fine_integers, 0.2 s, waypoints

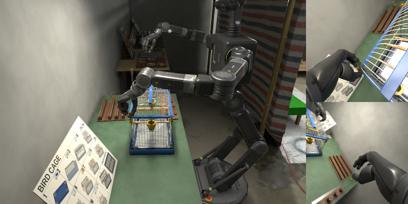R 492 -291 375, 26 22 -94, 72 60 35, 17, tips 15 31 124, 24 63 125, 7 63 125, -10 41 65, -21 39 60. L 567 380 243, 0 0 -100, -90 43 0, 18, tips 14 -31 125, 24 -63 125, 6 -64 125, -10 -41 61, -21 -39 55. Base. Camera 443 1301 752, 1 -90 -44, -100 0 -2
49168,-29089,37490,12493,26790,4808,1680,1530,3108,12423,2371,6263,12538,653,6313,12499,-1023,4072,6550,-2126,3943,5959,56730,37967,24285,16717,-26577,-34,1800,1450,-3064,12473,2402,-6344,12540,590,-6383,12526,-979,-4074,6123,-2148,-3926,5523,0,0,0

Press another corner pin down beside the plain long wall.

49148,-29087,37498,12494,26792,4825,1700,1526,3119,12426,2369,6267,12537,655,6317,12496,-1028,4078,6536,-2125,3941,5927,56726,38034,25555,16723,-26579,-24,1845,1460,-3038,12477,2404,-6336,12541,591,-6392,12506,-987,-4078,6236,-2148,-3926,5823,8,16,3
